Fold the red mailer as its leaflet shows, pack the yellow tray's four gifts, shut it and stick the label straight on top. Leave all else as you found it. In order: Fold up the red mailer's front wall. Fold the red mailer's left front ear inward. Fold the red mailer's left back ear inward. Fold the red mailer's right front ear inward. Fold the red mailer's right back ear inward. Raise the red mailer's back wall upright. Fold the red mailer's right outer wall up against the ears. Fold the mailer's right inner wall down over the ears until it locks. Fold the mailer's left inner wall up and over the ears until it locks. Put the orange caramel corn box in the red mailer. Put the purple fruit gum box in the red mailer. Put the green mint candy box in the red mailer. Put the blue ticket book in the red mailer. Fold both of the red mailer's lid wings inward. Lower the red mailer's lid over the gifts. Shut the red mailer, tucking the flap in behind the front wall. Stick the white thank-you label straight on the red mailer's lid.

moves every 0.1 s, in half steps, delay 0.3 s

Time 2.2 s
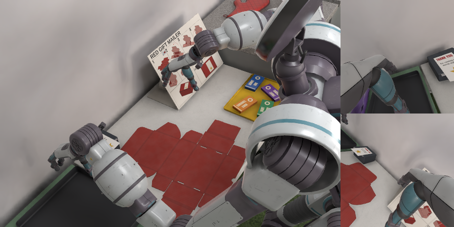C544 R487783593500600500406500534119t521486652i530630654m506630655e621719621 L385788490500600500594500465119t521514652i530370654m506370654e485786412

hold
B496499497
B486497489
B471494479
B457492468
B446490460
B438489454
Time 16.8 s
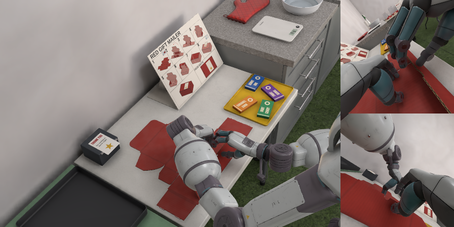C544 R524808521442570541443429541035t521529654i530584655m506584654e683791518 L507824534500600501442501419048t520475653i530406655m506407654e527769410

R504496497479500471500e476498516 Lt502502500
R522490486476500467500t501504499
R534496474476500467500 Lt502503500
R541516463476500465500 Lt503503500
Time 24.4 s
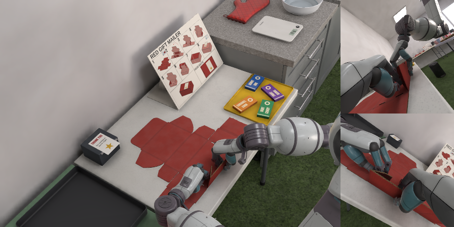C544 R527824511499600500419499558000t521550650i530567652m506567652e659792519 L501821494536571561464571439000t519447650i532438654m505438653e549781374

R475502518e476494514 L400480506494506503500i500477501m500483501
R477502518 L391480538492508503500i499488500m501487501
R488504512t504528487i499481492m501491496 L393482550490508504500t501503501
L403482552491508506500i499500500
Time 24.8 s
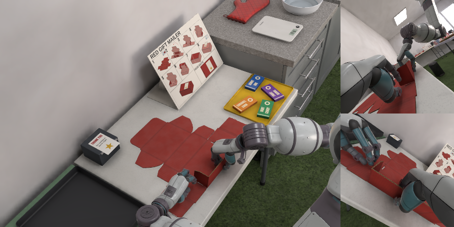C544 R526824511499600500419500558000t521550650i530567652m506568652e659792519 L488818487536571560463570439024t520466652i532419656m504422655e542777373

L412486547491508506500t501499501m500499500
L439508536i499501499
L466532526496502503500t501499500
L492534513
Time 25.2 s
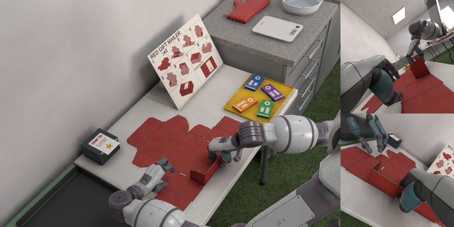C544 R523824513500600500419500558000t521550650i529568653m507568653e656792521 L465814497538575554457566438039t520472653i531412656m505413655e520764398

L497512505
L500502500498500502500t501499500i500501500
hold
hold
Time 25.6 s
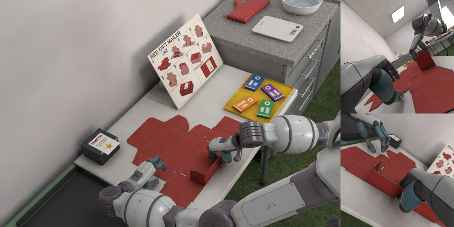C544 R523824513499600500419500558000t521550650i529567653m507568652e656792521 L461819500538576553456565438038t521471653i530413655m505413655e516760408

R500480500 L501504508500502500500
R500452500 L503504516500504500500
R500428500500502500500 L503502516
R502428500t505527488
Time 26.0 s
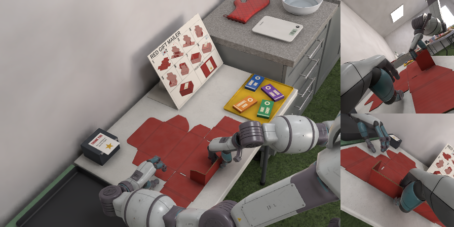C544 R524823513500600500419500558000t521550650i529567653m507568653e656792521 L461819500537577552456564438036t522471653i530414655m505413655e516759408

R502438498 L502504498498500500500
R500450498e477496508 L502502500
R500470500e485496509 L510502513
Re493498505 L519502527
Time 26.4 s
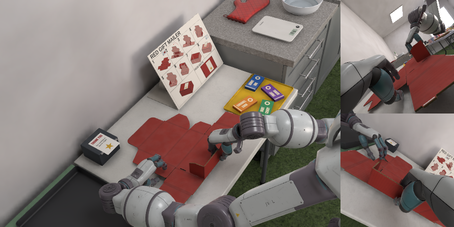C544 R524811513499600500419500559000t521550650i529567653m507568653e653791521 L461819503538577552455564438036t522471653i530414655m505413655e515758411

L526502536
R500506500 L526500534
R500532500 L518500523
R500562498 L506498511
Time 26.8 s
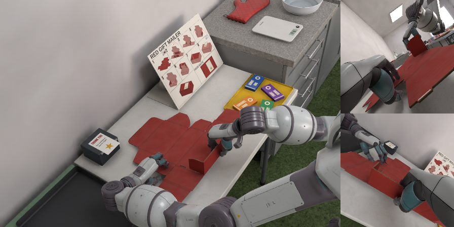C544 R523806513499600500419500559000t521550650i529568653m507568653e650791523 L463819506538577551454564438036t522471653i530414655m505413655e516760411

R502582500 L500492510
R500578500500502500500e523504494 L499480518e494492503
R500568500 L504472522t500499501
R500554500 L510472523498500502500
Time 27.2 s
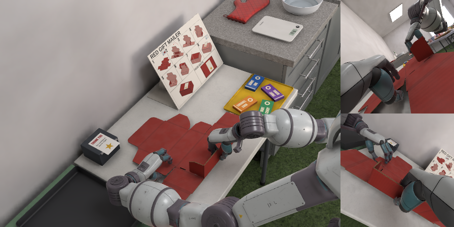C544 R523816513500600500419500559000t521550650i529568653m507568653e653792521 L466819510538577551454564438037t521471653i530414655m505413655e518762412

R502532500 L524474533491500508500t500498500
R502518500 L534476547482500513500
L542490558474500516500t500496499
L543504562473500519500
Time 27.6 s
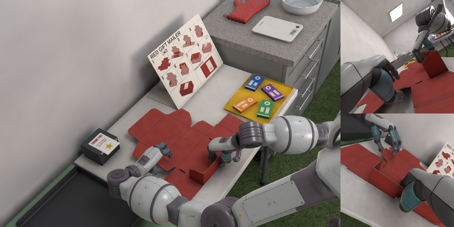C544 R523824513499600500420499560000t521550651i529567653m507567652e656792520 L467814514537578551454563437038t521472654i530414655m505413655e518761411

R502518500 L538518559475500518500
L533528551475500520500t501497500
L525534540475500520500
L517532530477500518500t500497500e492492511
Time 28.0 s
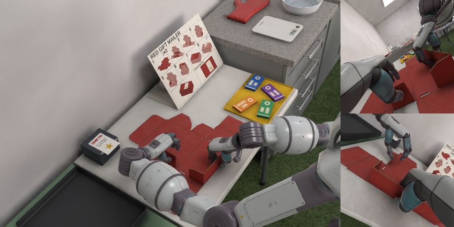C544 R523824513499600500420499560000t521550650i529568653m507567652e656792520 L476814526525591534446542427037t521471653i530414655m505413655e519763411

L509526517486498510500e493494507
L501516508
L493492495500500500500
L488476486500500500500t499500500
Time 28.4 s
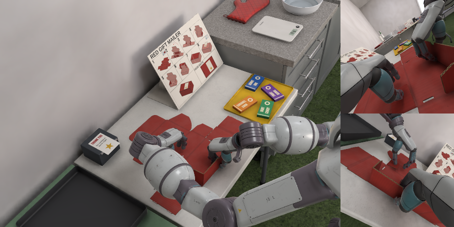C544 R523824513499600500420499560000t521550650i529568653m507567652e656792520 L480820531515597520442525422034t521469653i530414655m505413655e519762414

L480456477494494503500t500501500
Rt503521491i500485494m500494497 L477446471491486508500t500502500
Rt501507497i500495498m500498499 L482442464487474508500
Rt500499500i500501500m500501500 L491444459487468506500
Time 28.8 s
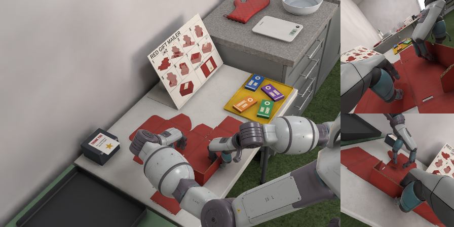C544 R523824513499600500420499560000t521550651i529568653m507567652e656792520 L479818530513597518443523421033t521468653i530414655m505413655e517761413

L499446458487464504500t500501500
R504510499i500501500m500501500 L503450457487462504500
R509484494t500501499i500502500m500501500 L512458460488462504500
R514450490t500499499i500504500m500503500 L524466464490462504500
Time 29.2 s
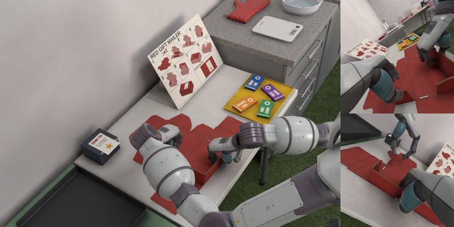C544 R523825513499600500420499560000t521547651i529568652m507568652e656792520 L476806522505599511457512410035t521469653i530414655m505413655e515759401

R520412485t500494500i500508501m500508501e491496508 L538474470494462501500
R528396485500498500500t501491502i501509502m500509502 L546480472496460501500
R536414496500488498500t501491503i501506502 L552490473496460499500
R540440512499476494500t501495502m499503501 L553492475496460499500
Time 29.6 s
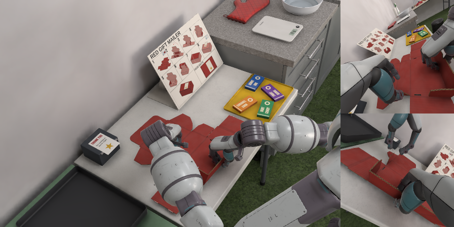C544 R525819512499600500420500560005t521546651i529571653m507571652e656792520 L479798514500600504482504402036t521470653i530414655m505413655e515759386

R543464527499466494500 L553492477496460499500
R544480535497462494500 L553494477496460501500
R545490539497460494500 L556498481496460501500
R545490541497458492500 L557500487498460500500
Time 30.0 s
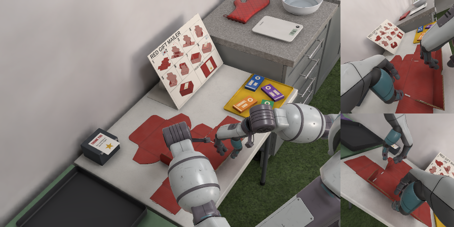C544 R532803512501600500414501551022t522537653i530579655m506579654e657790525 L489795508500600502510502401036t521470653i530414655m505413655e521761376

R543492542497458494500 L560506496498460500500
R541494542497458494500t500503500i500498500m500499500 L563512504498460500500
R534498537497458494500t500506500i500494500m500495500 L566516507498460500500
R530500534499458496500 L566518509500460500500
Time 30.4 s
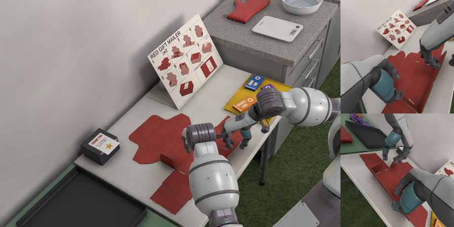C544 R541801519505600500403505525022t522537653i530579655m506579654e667784540 L500794505500600500538501407036t521470653i530414655m505413655e529767372

R526502532500458498500t500505500i500494500m500495500 L566520509500460500500
R526504532500458498500t500504500i500494500m500495500 L566520509498462500500
R524504533497458496500t500504500i500494500m500495500 L564518510498462500500
R524506533497458496500t499505500i500494500m500495500 L558516509498466500500
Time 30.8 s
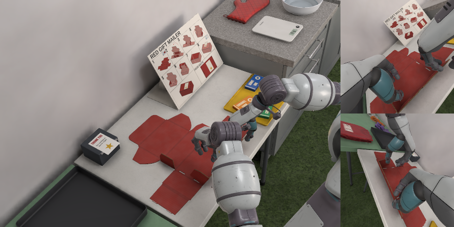C544 R548800526507600501400507496012t522542653i530574655m506574654e674775554 L513796506500600501562501422036t521470653i530414655m505413655e541777375

R524504533499458496500t499505500i500495500m500495500 L537512506498478500500
R523504529500460498500t500505500m500495500
R513502518500474498500t501504499i500496499m500499500
Rt502515495i500489496m501495498
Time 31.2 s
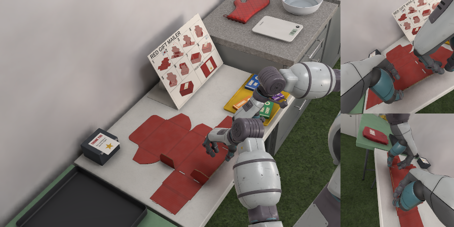C544 R553801533509600503406509468000t521547653i530567655m506568654e679766565 L525799507500600501580501440036t521470653i530414655m505413655e555785382

R500502500t502516494i500489495
Rt501512496i499492496
Rt500503499i499497499m500501501
Rt500501499i500498499
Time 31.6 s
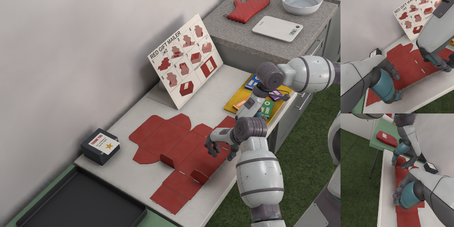C544 R555802536509599505412510454000t521552653i530564655m506564654e680761571 L525800507500600500581500441036t521470653i530414655m505413655e557786384

Rt500501499
R502502498
hold
hold
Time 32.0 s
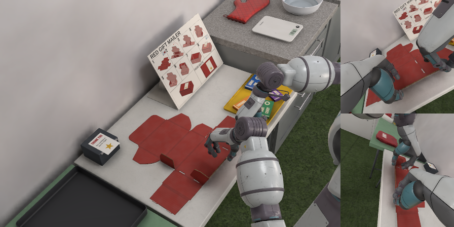C544 R556802536509599505412510454000t521551653i530565655m506564654e680761571 L525800507500600500580500441036t521470653i530414655m505413655e557786384

hold
R510508509495486505500 L504522497500504500500
R519514517490474512500 L505542495500508500500
R527518526488468514500 L503554495500508498500
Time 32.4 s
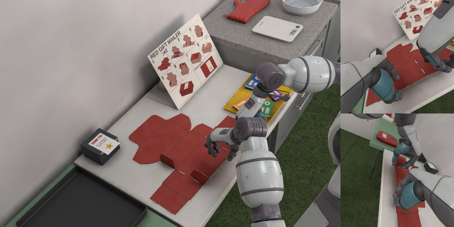C544 R556802536509599505412510454000t521551652i531565655m506564654e681761571 L525800507500600500580500441036t521470653i530414655m505413655e557786384

R527518526486468514500 L498550500500504500500t500498500i500502500m500503500
R525518526486466514500 L487556510t500495500i500505500m500506500e501500494
R524520524486466514500 L480564515t500495500m500506500
R520520525486468514500 L477558518t500495500i500505500m500506499
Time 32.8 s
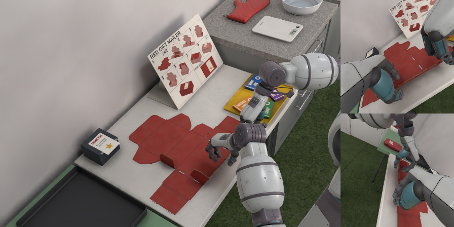C544 R559804539501600500421501439000t521551652i531565655m506564654e686758573 L526808507500600500578500437036t521470653i530414655m505413655e558786380

R518522523486470514500 L480548515t500496500i500505500
R515522520483480517500 L484534513t500501500i500501500m500501500
R512522514479492520500 L489524508t501492498i500505499m501503499
R510522513475502520500 L494512503t500499500i500501500m500501500
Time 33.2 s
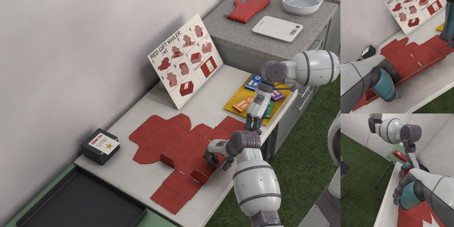C544 R564809543491599488439485422000t521551652i531565655m506564654e692754575 L522820510500600499578500437022t521464653i530421655m505421654e558787381

R508524511473506521500e531522467 L498506500t500497499i500502499
R506524511471510523500e528528461 Lt501488497i499508498m500504499
R504526510471512523500 L500504500t502474491i499517494m501509497
R503528508471510523500 Lt504469487i499520492m501511495
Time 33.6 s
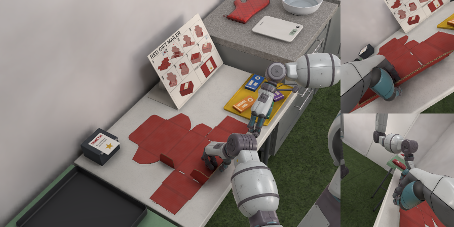C544 R565812545480594474444467424000t521551652i531565655m506564654e696756571 L520823511500600500578500437017t522461653i530423654m506423654e559787382

R501526508471510523500 Li500517493
R503528508471510523500 Lt503478490i500519492m500508497
R503528506473510523500 Lt503479491
R502518502484508515500 Li500520492m500509497
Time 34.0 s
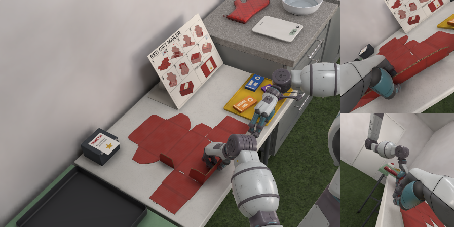C544 R565817547463583458447444437000t521551652i531565655m506564654e700763562 L520824511500600500578500437000t522448649i529430652m506428652e559787381

Lt503478491i500520492
R498500500500500500500
Lt502476490i498521491m501510496
R500500500
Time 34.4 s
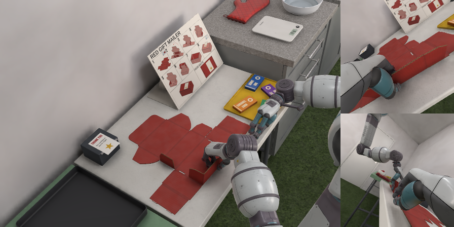C544 R565820547450570449451429450000t521551652i531565655m506564654e700772551 L520824511500600500578500437000t523448649i531430653m506429653e559787381

hold
hold
hold
hold
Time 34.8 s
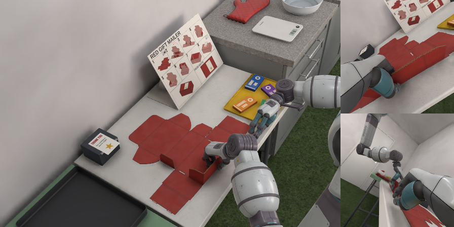C544 R565820547450570449451429449000t521551652i531565655m506564654e700772551 L520823512499600500578501437000t522448650i527430653m506429653e559787382

R498500500
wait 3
R483506481 L498512498
R466514463e478512491 L500520498
R454516457 L500522498
R453510471 Lt504475488i502520491
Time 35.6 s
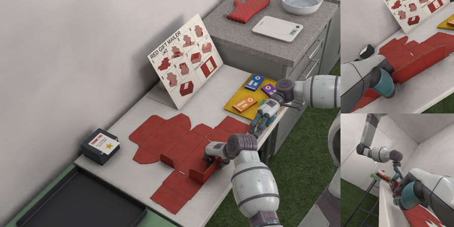C544 R564820546450570449451429449000t521551652i531565655m506564654e699772550 L520823512499600500578501437000t522448650i527431653m506430653e559787381

R448506494
R442500520
R435498535
R431498538
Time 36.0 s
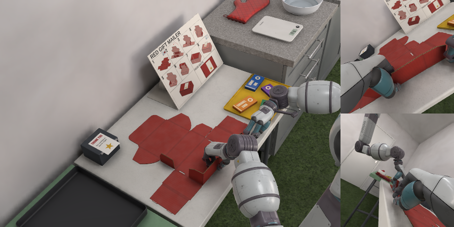C544 R557823540451570449451429449000t521551652i531565655m506564654e694775549 L520824511499600501578501437000t522448650i529431653m506430653e559787381

R423498525e424502517
R419498511t501502500
R420498485
R432500467
